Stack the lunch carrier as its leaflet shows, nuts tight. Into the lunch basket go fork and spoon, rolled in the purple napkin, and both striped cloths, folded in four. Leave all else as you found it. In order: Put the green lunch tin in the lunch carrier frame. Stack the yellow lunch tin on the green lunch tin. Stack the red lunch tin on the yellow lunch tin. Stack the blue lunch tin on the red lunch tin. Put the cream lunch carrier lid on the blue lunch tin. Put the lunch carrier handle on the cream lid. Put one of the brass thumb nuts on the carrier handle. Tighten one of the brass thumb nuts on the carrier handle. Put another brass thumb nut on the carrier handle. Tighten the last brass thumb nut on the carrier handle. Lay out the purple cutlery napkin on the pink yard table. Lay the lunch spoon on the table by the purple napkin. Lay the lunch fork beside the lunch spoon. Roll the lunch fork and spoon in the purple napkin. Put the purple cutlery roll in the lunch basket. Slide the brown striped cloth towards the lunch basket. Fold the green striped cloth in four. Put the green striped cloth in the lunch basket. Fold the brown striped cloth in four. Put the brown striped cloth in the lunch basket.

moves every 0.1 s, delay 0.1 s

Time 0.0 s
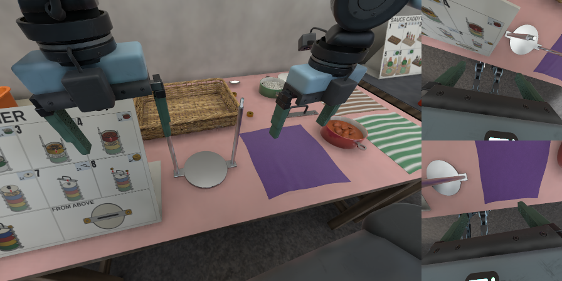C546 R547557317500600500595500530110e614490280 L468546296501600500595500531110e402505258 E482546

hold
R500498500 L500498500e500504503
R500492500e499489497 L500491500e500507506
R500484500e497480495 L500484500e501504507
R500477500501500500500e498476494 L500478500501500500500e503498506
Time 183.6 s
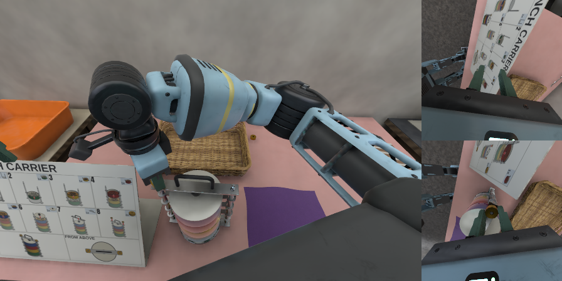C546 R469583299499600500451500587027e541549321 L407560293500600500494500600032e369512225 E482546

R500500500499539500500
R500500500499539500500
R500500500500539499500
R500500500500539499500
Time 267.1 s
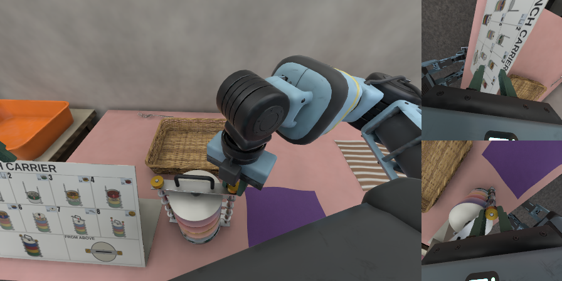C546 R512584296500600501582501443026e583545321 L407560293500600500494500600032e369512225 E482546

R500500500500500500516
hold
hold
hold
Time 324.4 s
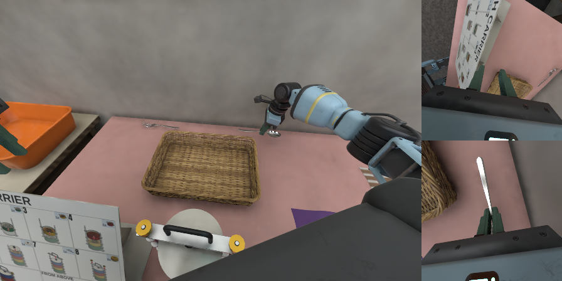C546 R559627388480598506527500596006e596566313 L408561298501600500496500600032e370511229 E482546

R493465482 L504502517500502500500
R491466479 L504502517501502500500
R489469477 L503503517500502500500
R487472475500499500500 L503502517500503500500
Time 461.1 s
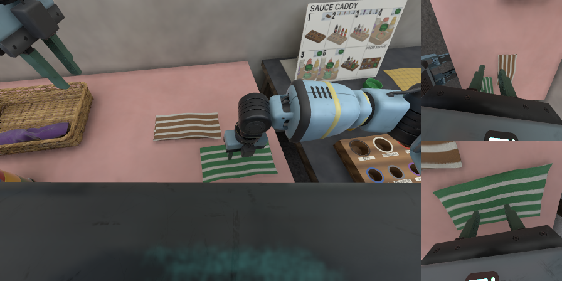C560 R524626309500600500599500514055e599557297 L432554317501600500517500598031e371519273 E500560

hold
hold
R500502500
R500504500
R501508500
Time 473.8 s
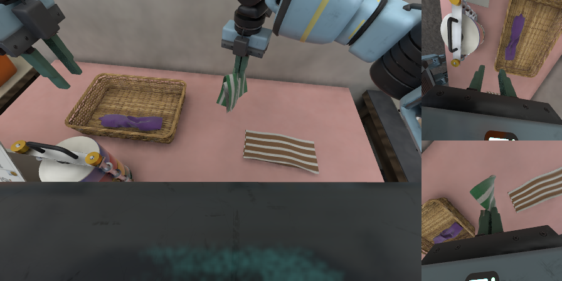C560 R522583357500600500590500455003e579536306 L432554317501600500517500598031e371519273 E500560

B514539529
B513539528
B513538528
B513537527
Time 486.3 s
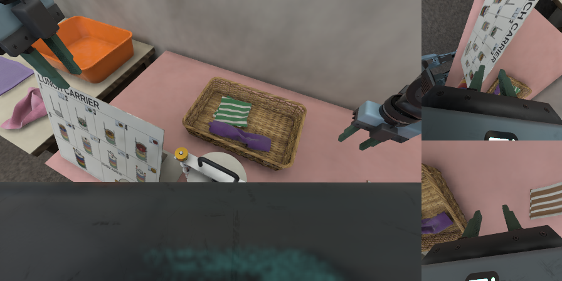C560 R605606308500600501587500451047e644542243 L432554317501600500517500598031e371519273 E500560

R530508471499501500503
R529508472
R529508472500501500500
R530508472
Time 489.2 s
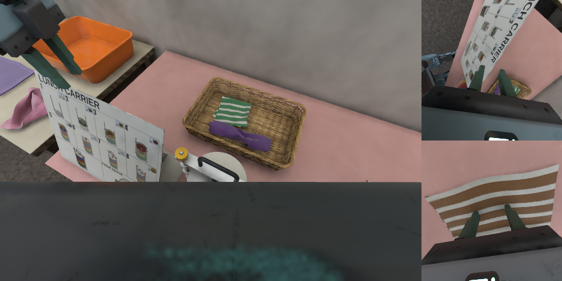C560 R653635260500600500586500449056e642532199 L432554317501600500517500598031e371519273 E500560

hold
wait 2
R500501500
R500502500
R500503500
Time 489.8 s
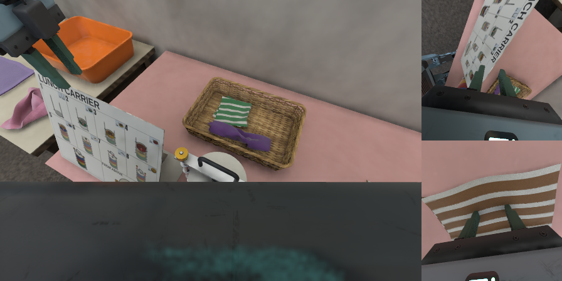C560 R653636260500600500586500449056e642533200 L432554317501600500517500598031e371519273 E500560

R500503500
R500503500499500500497
hold
R500503500
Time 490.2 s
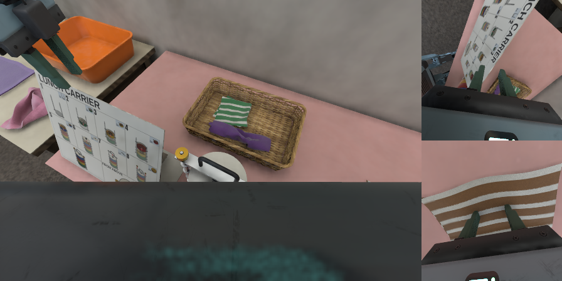C560 R654636260500600500586500449056e643533201 L432554318501600500517500598031e372519273 E500560

hold
R500503500501500501496
hold
hold
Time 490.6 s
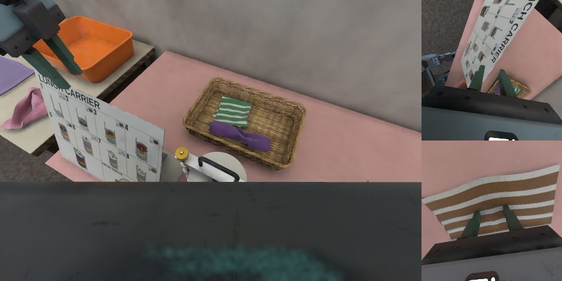C560 R654636260500600500586500449049e643533201 L432554317501600500517500598031e371519273 E500560

hold
R499503500500500500494
hold
hold
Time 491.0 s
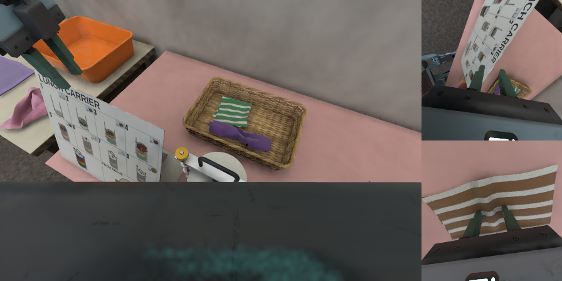C560 R654636260501600500586499449044e643533201 L432554317501600500517500598031e371519273 E500560

hold
R500503500500500501495
hold
hold
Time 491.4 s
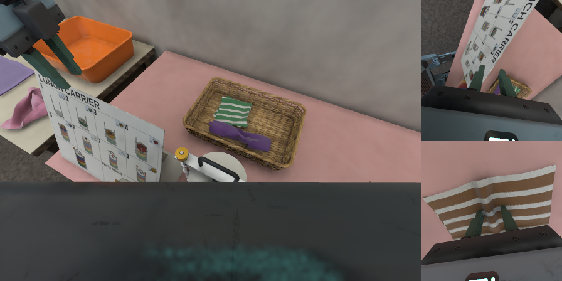C560 R654636260500600500586500449039e643533201 L432554317501600500517500598031e372519273 E500560

hold
R499503500500500501495
hold
hold
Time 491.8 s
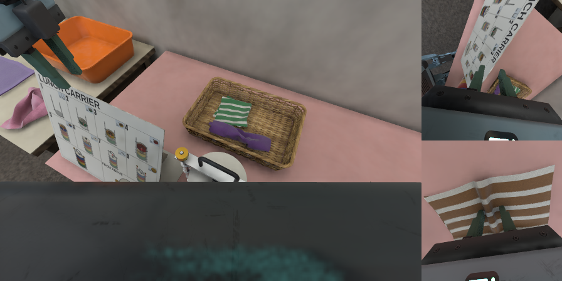C560 R654636260500600500586500449034e643533201 L432554317501600500517500598031e371519273 E500560

R499503500500500500500
R499503500500500500495
hold
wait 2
R500503500500500501494
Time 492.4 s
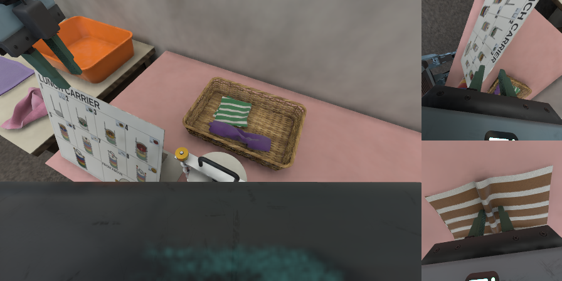C560 R654636260500600500586500449029e643533201 L432554317501600500517500598031e371519273 E500560

hold
hold
hold
R500503500500500500495
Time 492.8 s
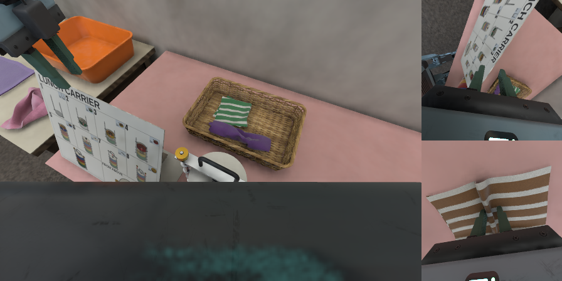C560 R654636260500600500586500449024e643533201 L432554317501600500517500598031e371519273 E500560

hold
R499503500
hold
R499503500500500501495
hold
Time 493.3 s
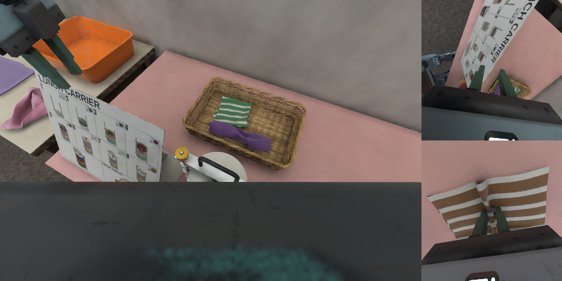C560 R654636260500600500586500449019e643533201 L432554317501600500517500598031e371519273 E500560

hold
R499504500500500500500
R500503500500500500495
hold
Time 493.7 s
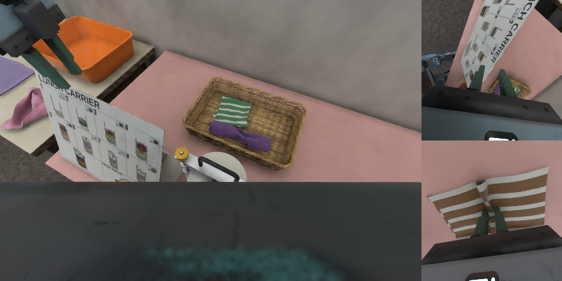C560 R654636260500600500586500449015e643533201 L432554317501600500517500598031e371519273 E500560

hold
hold
R499503500500500500496
R499503500500500500504
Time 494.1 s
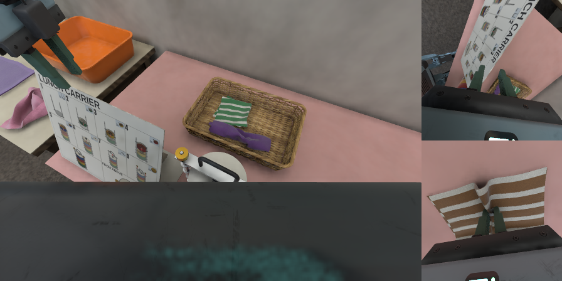C560 R654636260500600500586500449010e643533201 L432554317501600500517500598031e371519273 E500560

R500503500500500501504
hold
hold
hold
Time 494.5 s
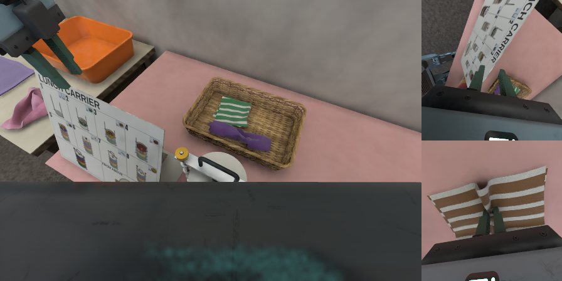C560 R654636260500600500586500449010e643533201 L432554317501600500517500598031e371519273 E500560

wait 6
R500497500
R500491499
R500483500500500500504
R500475500
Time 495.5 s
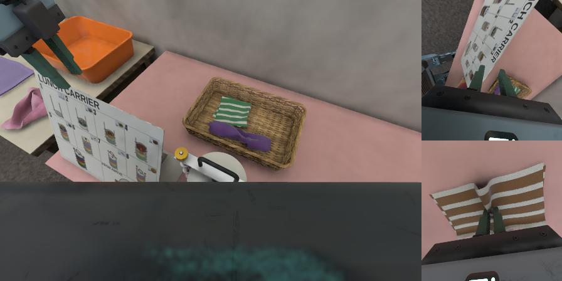C560 R653633260500600500586500449009e642532199 L432554317500600500517500598031e371519273 E500560

R500471500
R500470500e494495486
R500470500e494497486
R499471501
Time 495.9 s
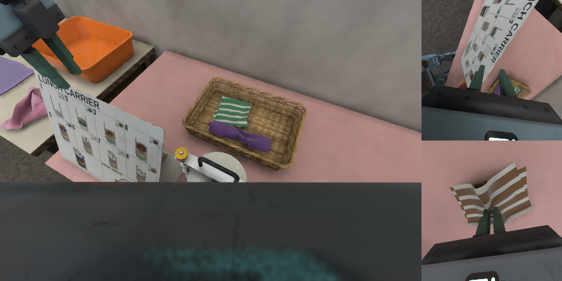C560 R653620260500600500586500449009e640529194 L432554317500600500517500598031e371519273 E500560

R498471502
R496473505
R493476509500499499500
R490478513
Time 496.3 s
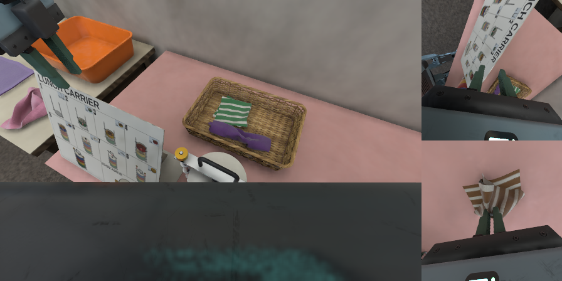C560 R652608262500600500586500449009e638527190 L432553317501600500517500598031e371519273 E500560

R488480516500499500500
R486481518e505505510
R485481518e505506511
R485482519500499500500
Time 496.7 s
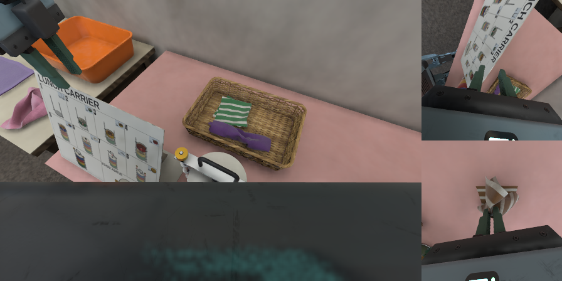C560 R646599269500600500586500450009e639527193 L432554317500600500517500598031e371519273 E500560

R485483519
R485483519500499500500
R483486519
R482490520
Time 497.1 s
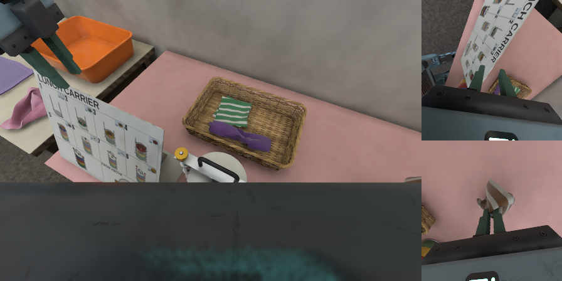C560 R640591277500600500587500451009e642529199 L432553317500600500517500598031e371519273 E500560

R481493521499499500500
R480495521
R479496521
R479497521
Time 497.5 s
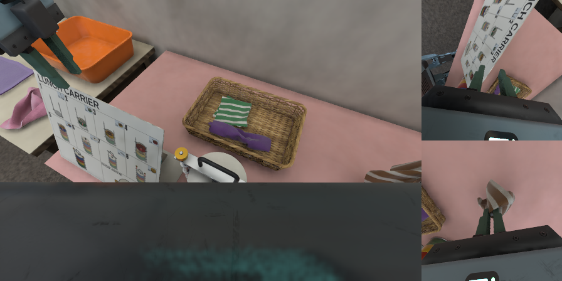C560 R631588286500600499588500452009e645531209 L432553317500600500517500598031e371519273 E500560

R479497522501499500500
R479497522
R478497521
R478497521
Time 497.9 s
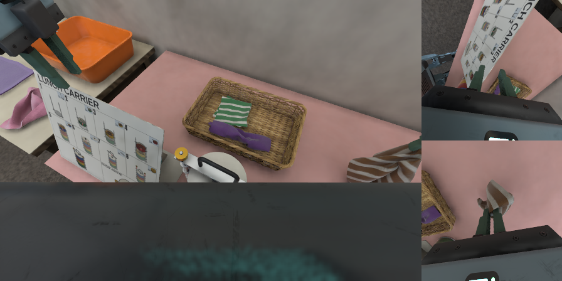C560 R621586296500600500588500452009e646534221 L432553317500600500517500598031e371519273 E500560

R479497522500499500500
R479497522
R479497522
R479497521e494504531
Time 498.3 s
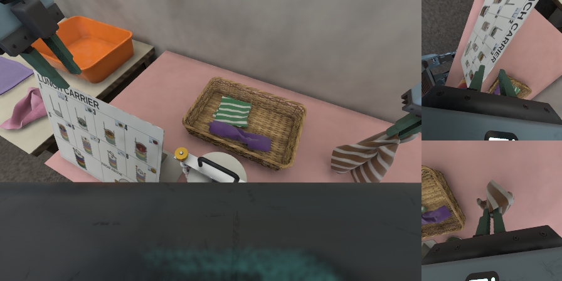C560 R612585306500600500588500453009e645538235 L432553317500600500517500598031e371519273 E500560

R479497521
R478496522500499500500
R478498521
R478498521
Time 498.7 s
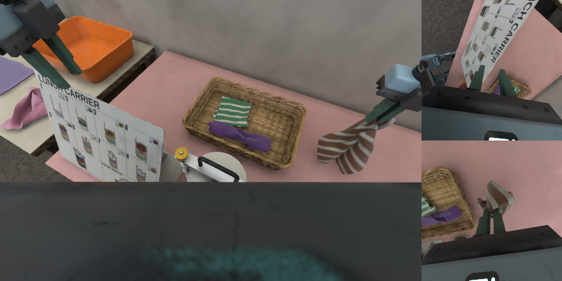C560 R602584316500600499589500454009e642541249 L432554317500600500517500598031e371519273 E500560

R478498520501499500500
R477499519
R476500519
R476501519
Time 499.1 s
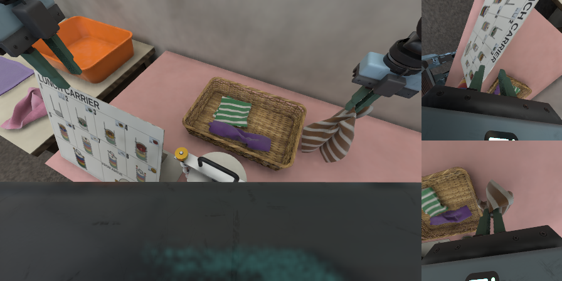C560 R592583324500600500589500455009e637543261 L432554317500600500517500598031e371519273 E500560

R476501518
R476501517
R475501517500499501500
R475501518
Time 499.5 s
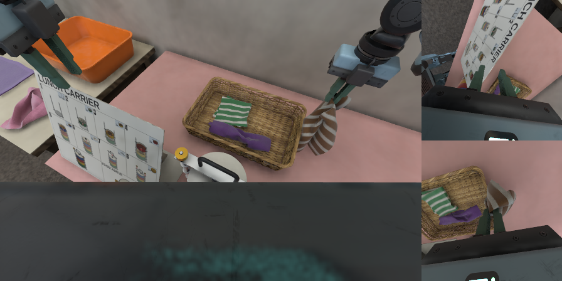C560 R581584332500600500589500455009e630545273 L432554317500600500517500598031e371519273 E500560

R475500518e481499522
R475500518e480496522
R478501516
R482502513
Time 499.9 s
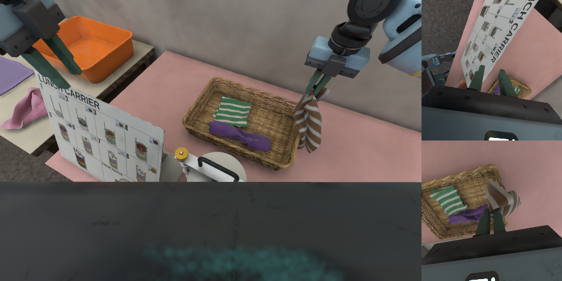C560 R571584340500600500589500455009e622545282 L432554317500600500517500598031e371519273 E500560

R487500510500499500500
R491500507
R495500503
hold
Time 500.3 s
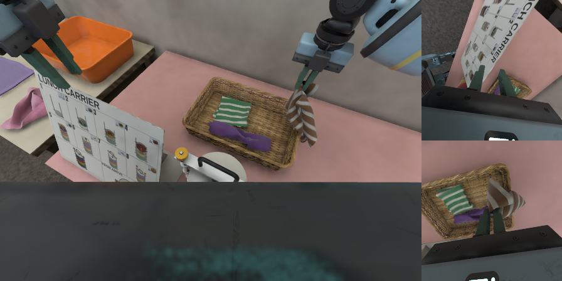C560 R565584344500600500590500456009e616545288 L432554317500600500517500598031e371519273 E500560

hold
hold
hold
hold
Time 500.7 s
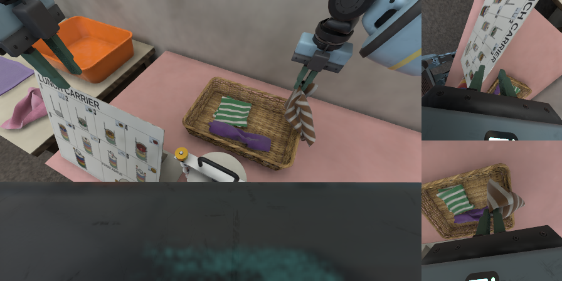C560 R565584344500600500590500456009e616545288 L432554317501600500517500598031e371519273 E500560

hold
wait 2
R505498498
R512495495
R518492491
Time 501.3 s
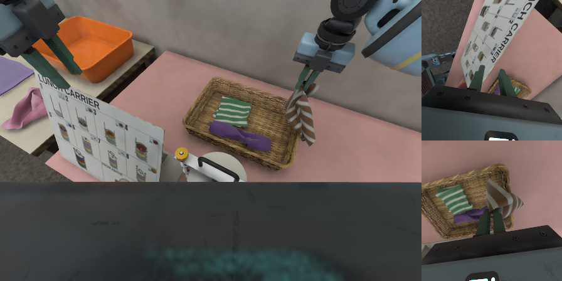C560 R567584343500600500590500456009e617545287 L432554317501600500517500598031e371519273 E500560

R522490489
R524489488
R526488487
R527489486
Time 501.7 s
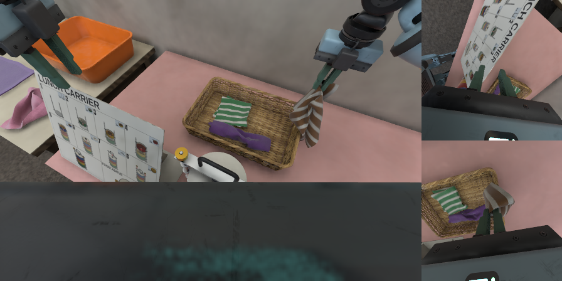C560 R576579339500600500590500456009e623543281 L432554317501600500517500598031e371519273 E500560

R527489485
R526491483
R525493482
R523495479500501499500
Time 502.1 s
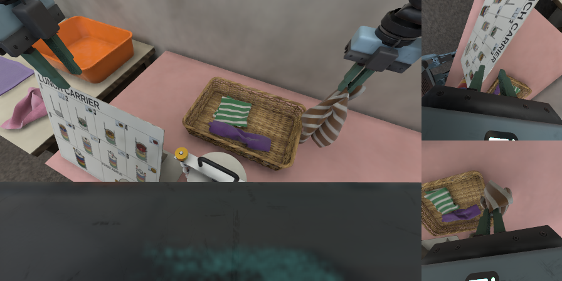C560 R588575332500600500590500456009e631542272 L432554317501600500517500598031e371519273 E500560

R522497477
R522498476
R522498476
R522498476499501500500
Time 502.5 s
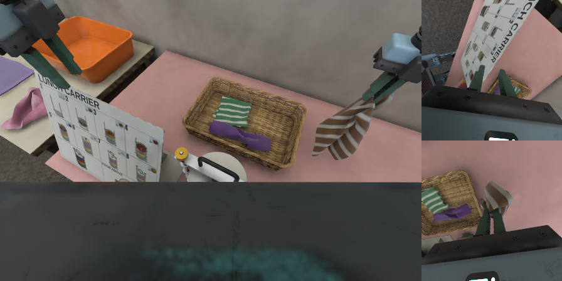C560 R598574321500600500589500455009e638541261 L432554317501600500517500598031e371519273 E500560

R522498476
R521498476500501500500
R521499476
R522499476
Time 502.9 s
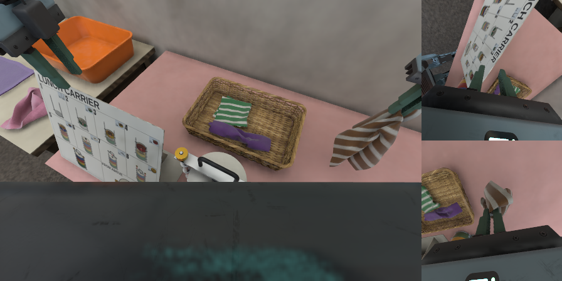C560 R608573311500600500589500454009e643539247 L432554317501600500517500598031e371519273 E500560

R522498476
R521498476499501500500
R522498476
R522498475500501500500
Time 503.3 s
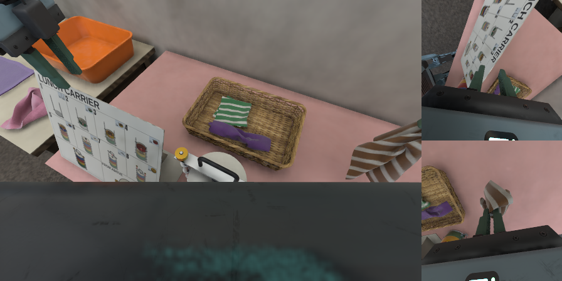C560 R617572300500600500588500453009e646536233 L432554317501600500517500598031e371519273 E500560

R521498475
R521499476e499497468
R520499475
R520500474
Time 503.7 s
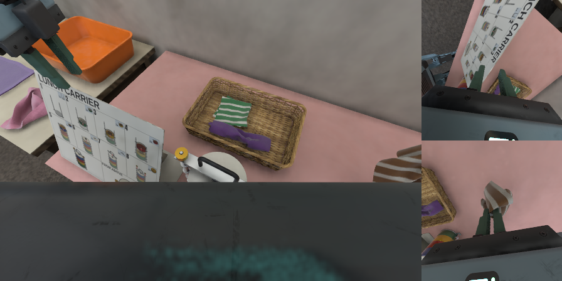C560 R627571289500600500588500453009e646534217 L432554317501600500517500598031e371519273 E500560

R519500474
R519500474
R519500474
R519501473e491499470
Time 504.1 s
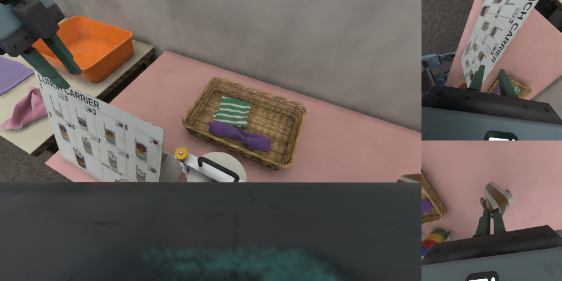C560 R635571277500600500588500453009e643532203 L432554317501600500517500598031e371519273 E500560

R518501473e491502473
R518501474
R519501474
R519501473
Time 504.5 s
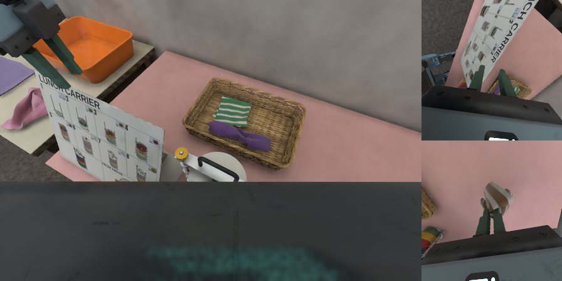C560 R644572266500600500588500453009e639532191 L432554318501600500517500598031e371519273 E500560

R519500473e487494476
R519500474e486489478
R518500474
R518500473
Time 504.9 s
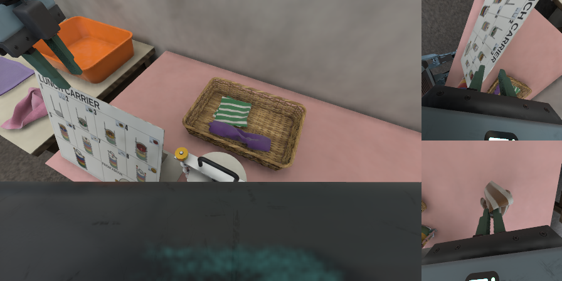C560 R652572253500600500588500453009e633529180 L432554317501600500517500598031e371519273 E500560

R518500474
R517501477
R514501481
R511500486
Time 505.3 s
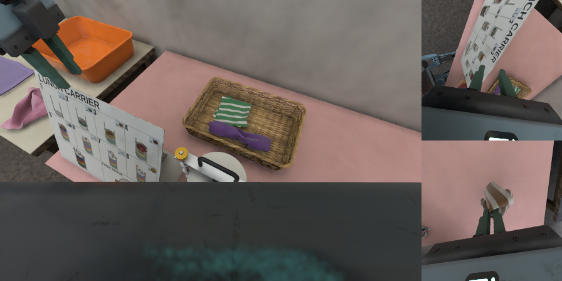C560 R659572242500600500588500453009e628528173 L432554317501600500517500598031e371519273 E500560

R507500490
R504500495
hold
R500500500
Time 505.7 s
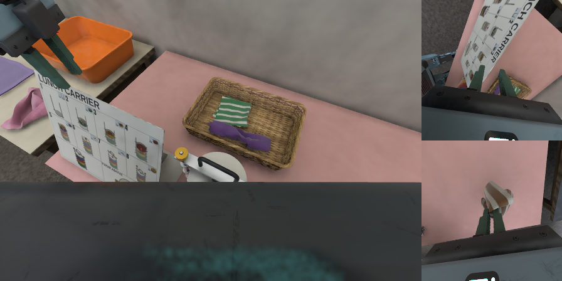C560 R662572239500600500588500453009e626528171 L432554317501600500517500598031e371519273 E500560

hold
hold
hold
R499500501
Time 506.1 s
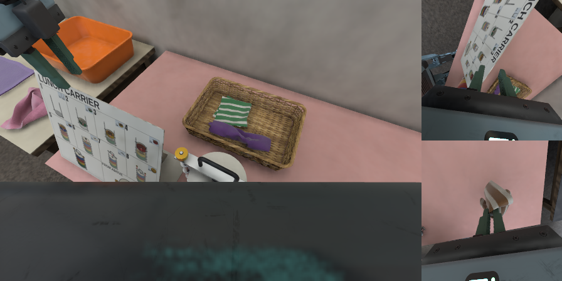C560 R662572239500600500588500453009e626528171 L432554317501600500517500598031e371519273 E500560

B500499499
R498500502 B499498499
R498500502
R498500502 B499498499
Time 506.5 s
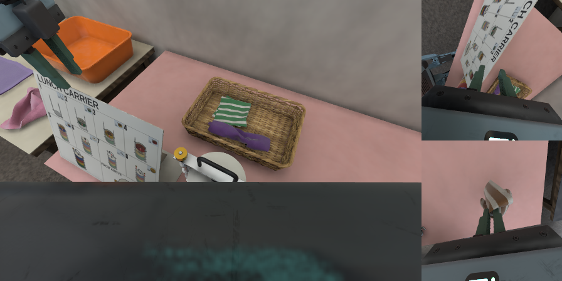C560 R661573239500600500588500453009e626528171 L432554317501600500517500598031e371519273 E500560

R497499503 B499497498
R497500504 B499497498
R496501504 B498496498
R495500504500499500500 B498496498
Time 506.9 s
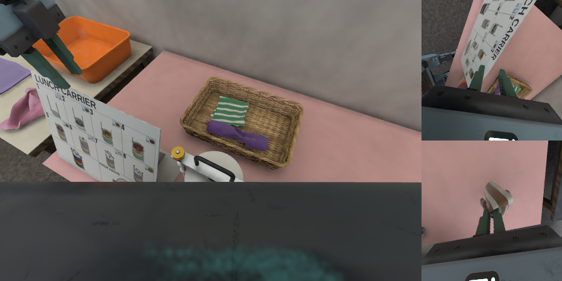C560 R660573241500600500588500453009e626528172 L432554317501600500517500598031e371519273 E500560

R495500504 B498496498
R495500505e503505503 B498495497
R494500506e503504503 B498494497
R494500506500499500500 B497494497
